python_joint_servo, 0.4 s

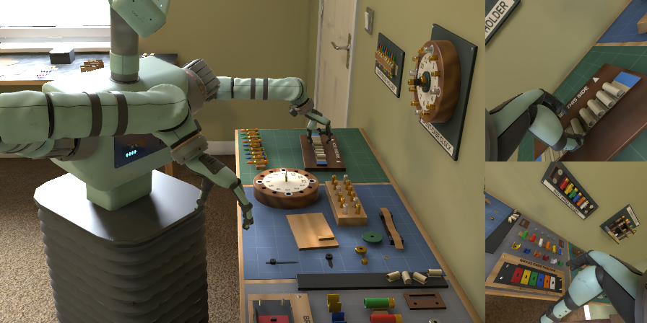R joints 118 76 -90 127 -125 78 -130, 468 -148 276, 1 0 -100, 99 17 1, 81, tips 13 -10 103, 18 89 104, 3 90 105. L joints -45 48 52 96 87 -61 15, 153 706 50, 0 0 -100, -80 -60 0, 27, tips 13 -12 104, 13 -67 105, 5 -36 62. Torso joints 223. Base. Camera 1002 -752 753, -57 70 -42, 78 63 -1
right.servo_j([2.055, 1.327, -1.579, 2.215, -2.173, 1.353, -2.261])
right.gripper.move(0.081)
right.move_thumb(0.013, -0.010, 0.103)
right.move_index(0.018, 0.089, 0.104)
right.move_middle(0.003, 0.090, 0.105)
left.servo_j([-0.789, 0.831, 0.913, 1.684, 1.523, -1.070, 0.266])
left.gripper.move(0.027)
left.move_thumb(0.013, -0.012, 0.104)
left.move_index(0.013, -0.067, 0.105)
left.move_middle(0.005, -0.036, 0.062)
torso.move(0.223)
base.move(0.000, 0.000, 0.000)

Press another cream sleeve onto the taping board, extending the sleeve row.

right.servo_j([2.056, 1.330, -1.578, 2.217, -2.173, 1.353, -2.260])
left.servo_j([-0.744, 0.890, 0.892, 1.622, 1.527, -1.074, 0.276])
